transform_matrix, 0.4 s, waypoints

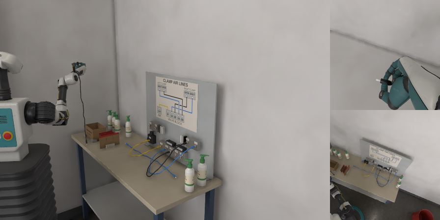R 734 -213 640, 78 45 43, 50 -87 0, 1, tips 17 34 107, 19 56 108, 7 45 62, -10 43 56, -22 42 51. Base. Camera -1378 -673 809, 96 -10 -26, -10 -99 0
matrix: -0.369 0.500 0.784 0.734 -0.214 -0.866 0.452 -0.213 0.904 -0.001 0.427 0.640; gripper: 0.001; thumb: 0.017 0.034 0.107; index: 0.019 0.056 0.108; middle: 0.007 0.045 0.062; ring: -0.010 0.043 0.056; little: -0.022 0.042 0.051
base: 0.000 0.000 0.000

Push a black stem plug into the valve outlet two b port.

matrix: -0.367 0.498 0.786 0.732 -0.225 -0.867 0.444 -0.214 0.903 -0.014 0.430 0.642; gripper: 0.000; thumb: 0.018 0.042 0.103; index: 0.020 0.050 0.105; middle: 0.007 0.045 0.063; ring: -0.010 0.042 0.056; little: -0.021 0.041 0.051
base: -0.030 -0.025 0.016
